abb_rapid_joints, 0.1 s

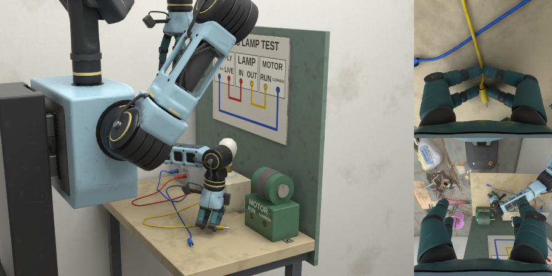R joints 145 14 -90 90 144 -102 -8, 285 14 477, 0 0 -100, 0 100 0, 112, tips 19 -66 131, 19 66 131, -19 66 131, -19 -66 131. L joints 45 29 -67 96 -127 98 103, 420 116 -6, -8 8 -99, 71 70 0, 0, tips 19 7 112, 19 -9 111, -19 -13 108, -19 13 108. Torso joints 752. Base. Camera -307 -1123 635, 49 84 -25, 86 -50 0
T_ROB_R: MoveAbsJ [145.2,13.7,-89.8,89.7,144.4,-101.7,-8.0], vmax, fine, tool0;
T_ROB_R: g_MoveTo 111.7;
T_ROB_R: Set_thumb [18.6,-65.8,131.2];
T_ROB_R: Set_index [18.6,65.7,131.2];
T_ROB_R: Set_middle [-18.6,65.7,131.2];
T_ROB_R: Set_ring [-18.6,-65.7,131.2];
T_ROB_L: MoveAbsJ [45.4,28.7,-66.9,96.1,-126.7,98.5,103.5], vmax, fine, tool0;
T_ROB_L: g_MoveTo 0.0;
T_ROB_L: Set_thumb [18.6,6.9,111.7];
T_ROB_L: Set_index [18.6,-8.6,111.3];
T_ROB_L: Set_middle [-18.6,-13.5,107.9];
T_ROB_L: Set_ring [-18.6,12.9,108.0];
Set_torso [751.5];
Set_base [0.0,0.0,0.0];

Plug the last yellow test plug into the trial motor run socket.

T_ROB_R: MoveAbsJ [145.2,13.7,-89.8,89.6,144.4,-101.8,-8.0], vmax, fine, tool0;
T_ROB_L: MoveAbsJ [45.4,28.6,-67.0,95.8,-126.7,98.5,103.4], vmax, fine, tool0;
T_ROB_L: Set_thumb [18.6,-4.5,100.1];
T_ROB_L: Set_index [18.6,7.8,95.2];
T_ROB_L: Set_middle [-18.6,1.6,97.4];
T_ROB_L: Set_ring [-18.6,-2.1,97.5];
